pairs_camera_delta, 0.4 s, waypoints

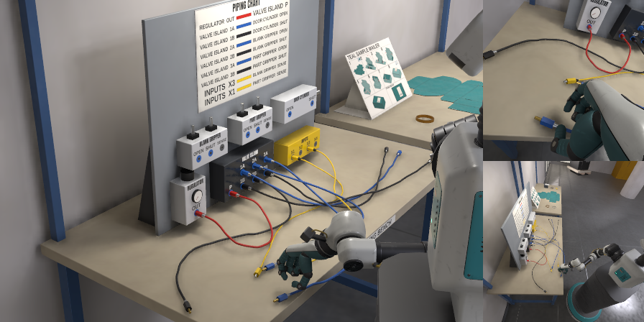R 116 302 1617, -29 94 20, -55 -33 76, 12, tips 18 27 106, 17 66 108, 7 44 74, -10 40 66, -21 39 59. Base. Camera 963, -1 -92 -40

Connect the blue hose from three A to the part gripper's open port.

position x=-17 y=+43 z=+6 rotation rx=-0.1 ry=-1.1 rz=-0.4 thumb thumb_x=+0 thumb_y=+0 thumb_z=+0 index index_x=+0 index_y=+0 index_z=+0 middle middle_x=+0 middle_y=+0 middle_z=+0 ring ring_x=+0 ring_y=+0 ring_z=+0 little little_x=+1 little_y=+0 little_z=+0 | base forward=+0 left=+0 turn_left=+0.0
